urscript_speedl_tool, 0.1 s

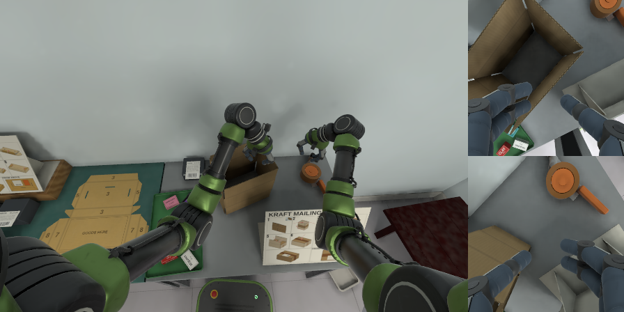R 326 715 526, 0 100 7, 85 3 -52, 34, tips 0 -26 146, 12 25 146, -12 25 146. L 94 637 449, 7 99 16, 86 2 -52, 34, tips 0 26 146, 12 -25 147, -12 -25 147. Base. Camera 1032, 0 81 59, 100 0 0

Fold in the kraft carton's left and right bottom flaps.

speedl(in_tool([0.000, 0.006, 0.000, 0.00, 0.00, 0.00]), a=5) # right
rq_move(185) # right
set_thumb([0.000, 0.000, 0.000]) # right
set_index([0.000, 0.000, 0.000]) # right
set_middle([0.000, 0.000, 0.000]) # right
speedl(in_tool([0.001, 0.007, -0.001, 0.00, 0.00, 0.00]), a=5) # left
rq_move(187) # left
set_thumb([0.000, 0.000, 0.000]) # left
set_index([0.000, 0.000, 0.000]) # left
set_middle([0.000, 0.000, 0.000]) # left
set_base([-0.026, -0.156, 0.46])
